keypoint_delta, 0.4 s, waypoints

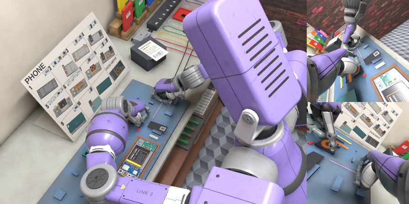R 37 1048 846, -4 100 -2, -84 -2 54, 0, tips 19 40 106, 21 52 108, 7 45 63, -10 43 56. L -61 1009 712, -2 100 -3, -47 -4 -88, 0, tips 33 -78 94, 29 -110 122, 5 -40 64, -10 -38 59. Base. Camera 1057, 0 78 63, 100 0 0

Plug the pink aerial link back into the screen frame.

R500501500500500500500500500t500498500i500502500m500500501r500500500 L514511498t500499500i500501500m500500500r500500500 B500500500
